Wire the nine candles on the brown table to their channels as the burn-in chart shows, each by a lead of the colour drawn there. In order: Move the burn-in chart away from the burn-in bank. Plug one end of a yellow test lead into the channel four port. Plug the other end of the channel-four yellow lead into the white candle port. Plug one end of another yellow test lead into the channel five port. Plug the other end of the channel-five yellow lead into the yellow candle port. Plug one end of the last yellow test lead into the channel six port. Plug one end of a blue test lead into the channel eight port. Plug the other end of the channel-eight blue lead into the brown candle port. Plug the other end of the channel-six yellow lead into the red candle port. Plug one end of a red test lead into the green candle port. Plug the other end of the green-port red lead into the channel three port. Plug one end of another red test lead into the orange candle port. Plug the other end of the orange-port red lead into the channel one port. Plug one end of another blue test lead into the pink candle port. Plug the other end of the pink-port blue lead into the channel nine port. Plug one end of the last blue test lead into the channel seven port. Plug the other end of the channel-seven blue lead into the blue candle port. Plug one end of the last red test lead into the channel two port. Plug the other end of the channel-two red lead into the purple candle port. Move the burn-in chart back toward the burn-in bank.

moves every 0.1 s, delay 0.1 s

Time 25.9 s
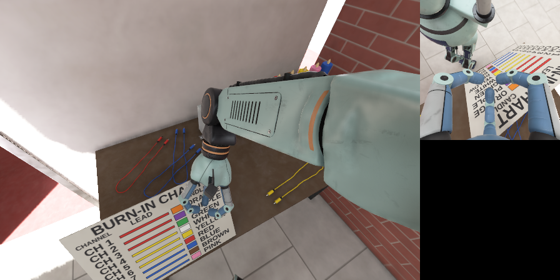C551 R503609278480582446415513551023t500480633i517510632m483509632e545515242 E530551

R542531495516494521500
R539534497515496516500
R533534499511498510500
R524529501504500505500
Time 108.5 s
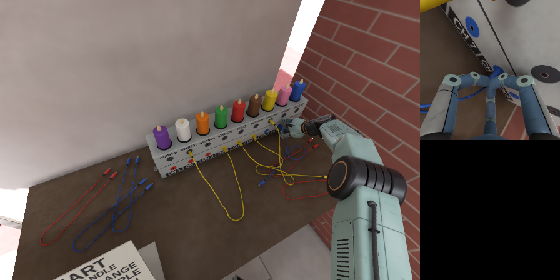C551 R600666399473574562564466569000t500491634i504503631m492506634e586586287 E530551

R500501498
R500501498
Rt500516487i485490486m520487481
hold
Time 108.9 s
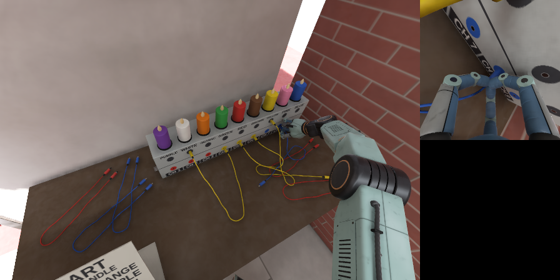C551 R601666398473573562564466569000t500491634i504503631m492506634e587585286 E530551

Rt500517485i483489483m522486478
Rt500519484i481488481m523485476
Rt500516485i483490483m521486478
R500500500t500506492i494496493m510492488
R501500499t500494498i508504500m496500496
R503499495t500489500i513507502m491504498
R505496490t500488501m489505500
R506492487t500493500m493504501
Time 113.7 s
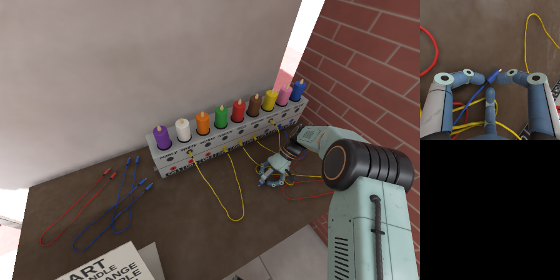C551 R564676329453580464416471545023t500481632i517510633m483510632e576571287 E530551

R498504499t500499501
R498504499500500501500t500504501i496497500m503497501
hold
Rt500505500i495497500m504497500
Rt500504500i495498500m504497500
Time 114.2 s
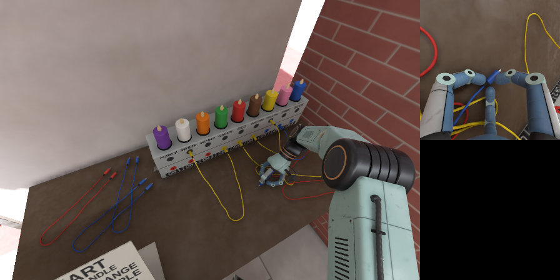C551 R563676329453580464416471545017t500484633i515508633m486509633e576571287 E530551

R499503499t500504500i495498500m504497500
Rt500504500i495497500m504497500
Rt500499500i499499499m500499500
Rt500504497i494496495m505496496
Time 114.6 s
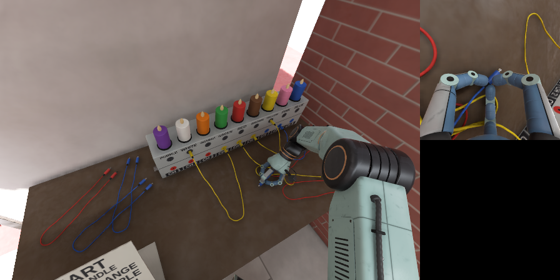C551 R563676329452580464416470545009t500488633i511507634m489507633e576571287 E530551

hold
R499500499i494497497
R499496499
R499492500m505496497
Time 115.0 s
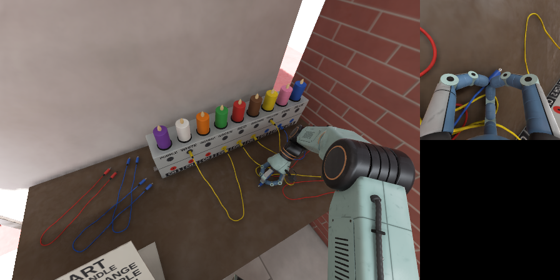C551 R563676329452580464416470545005t500488632i507504630m490506632e576571287 E530551

R500488500t500504498i497498499
R500485500t500504498i497498498m506496496
R500482500t500505497i497498498m506496495
R500482500t500506497i496498498m507495495
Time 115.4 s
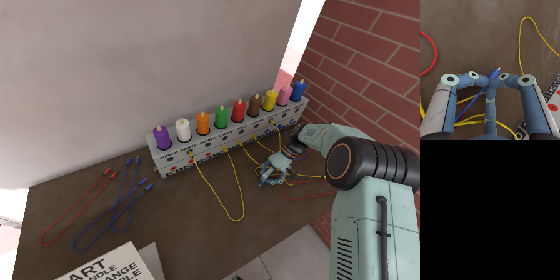C551 R563671329452580464416470545002t500489632i505503630m491506632e576567285 E530551

R500484500t500506496i495497497m508494494
R500491500t500507496m509494494
Ri494496495m510493492
Rt500508495i493496495m511493492
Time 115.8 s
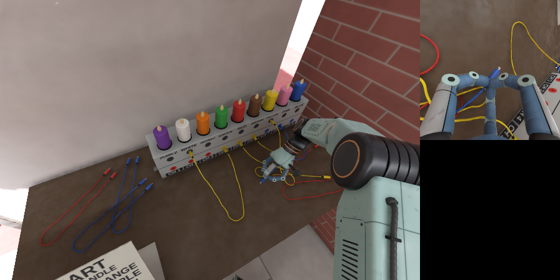C551 R563665329452580464416470545001t500490632i505503630m492506633e575563284 E530551

Rt500509494i492496494m511492491
R500498500i492495494m512492490
R500488501500501500500t500510493i491495493m513491489
R500477502500503500500
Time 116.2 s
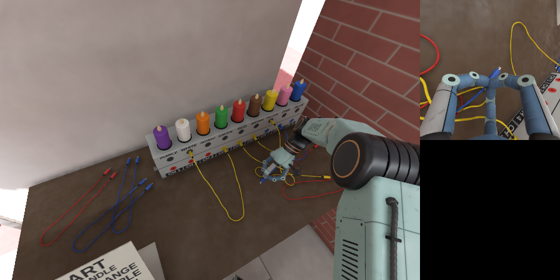C551 R563665329452580464416470545001t500490633i505503630m492506633e575563284 E530551

R502469506500510501500t500511492i490494492m514490488
R504465511501518502500i489494491m515490487
R505470514501523503500
R504478516500526503500t500513491i488493490m516489486
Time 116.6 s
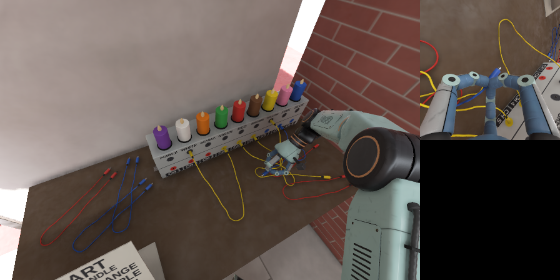C551 R564652332446580472424469557001t500490633i505503630m492506633e576555280 E530551

R504485517500528503500
R504489517501528503500
R504492517501527503500t500514489i486492487m518488483
R504494517501528503500t500515489i485491487m519487482
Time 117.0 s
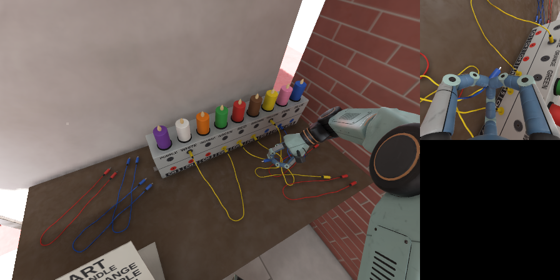C551 R565645340437577496454466582001t500490633i504503630m492506633e579549274 E530551

R503495518502528503500m519488482
R503497518502527503500t500516487i484490485m520487480
R503499518501527503500t500517486i483490484m521486479
R502499519501528503500i482490483m522486478
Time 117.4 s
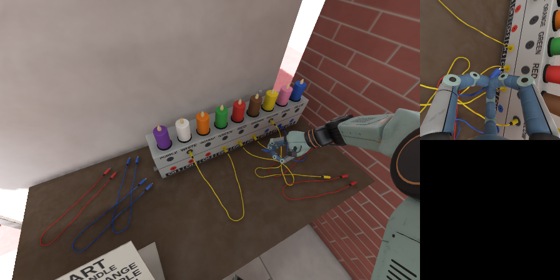C551 R566643348437574524492464593000t500491633i504503630m492506634e580543270 E530551

R501500519501528503500m522486477
R500501520501528503500t500518485i481489482
R499503522501527502500
R498505524501527502500
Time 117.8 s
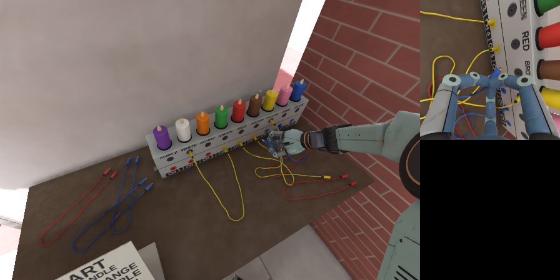C551 R567643358449571548532464587000t500491633i504503630m492506634e577539268 E530551

R497506526501525502500
R494507527501520502500
R492506525501513501500
R492505521501506500500
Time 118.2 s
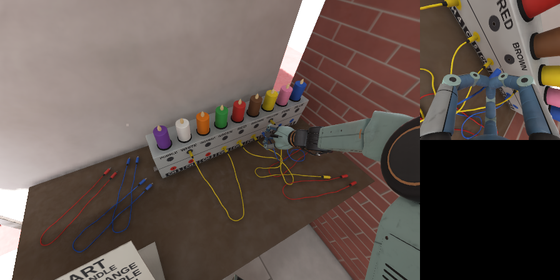C551 R567646369467570564562465570000t500491633i504503630m492506634e572540270 E530551

R495503512
Rt500515488i485491487m519487482
R499499501t500513490i487492489m517488484
hold
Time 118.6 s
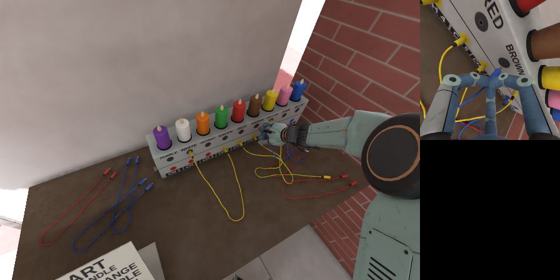C551 R565647375471569566566465566000t500491633i504503630m492506634e570542273 E530551

hold
R498501504498500499500
R497501507496500497500
R497500508
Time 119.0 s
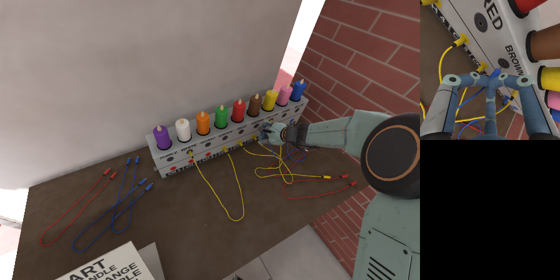C551 R564647375471570565565465567000t500491634i504503631m492506634e570543273 E530551

R497499506
R497500505
R497500505
R497500507t500515489i486491488m518488483
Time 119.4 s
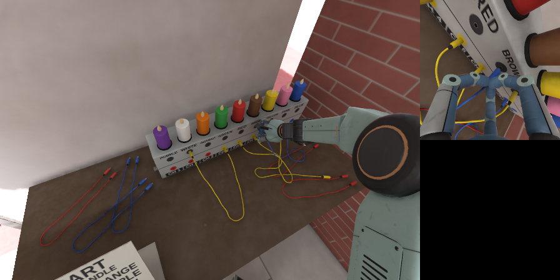C551 R563647378473572563565465568000t500491634i504503631m492506634e569544275 E530551

R496500508t500516487i484490485m520487480
R495500509t500518486i482490483m522486478
R495500510t500518485i481489482m523486476
R496500509
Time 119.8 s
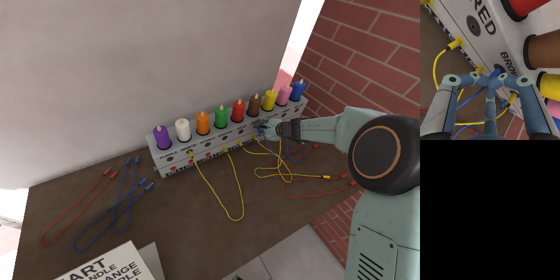C551 R562647380473572563565465568000t500491634i504503630m492506634e568545276 E530551

R497500506i482489482
R498501503
R500501501
R501501499
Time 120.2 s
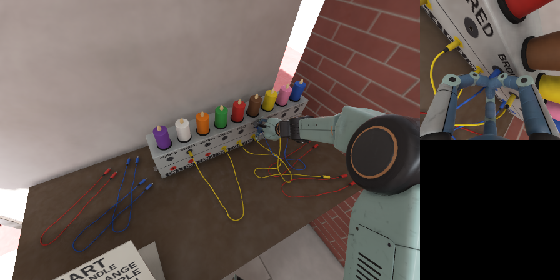C551 R562647381473573563565465568000t500490634i504502630m491506634e568545276 E530551

R501501498
Rt500517486i483490484m522487479
Rt500518485i482490483m522486477
Rt500517486i483490484m522486478
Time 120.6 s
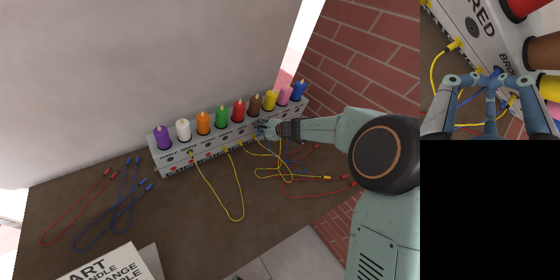C551 R562647380473572564565465568000t500491634i504503631m492506634e568545275 E530551

Rt500518485i482489482m522486477
Rm523485476
Rt500512489i488493488m516489483
Rt500499496i502501497m503497493
R502499497t500490499i512507502m492503498
R504498493t500489500i513508503m490504499
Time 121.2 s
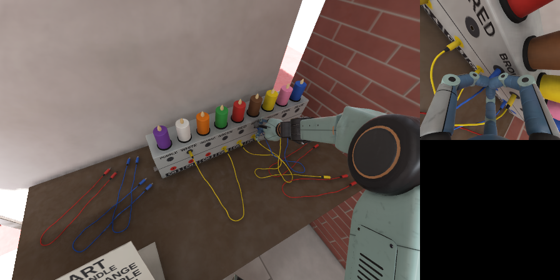C551 R562647380473572564565465568001t500490633i505503630m492506633e568545275 E530551

R505494489t500491501i510506503m490505501
R506490486t500497500m496502501
R509486483499500500500
R513485481499503500500
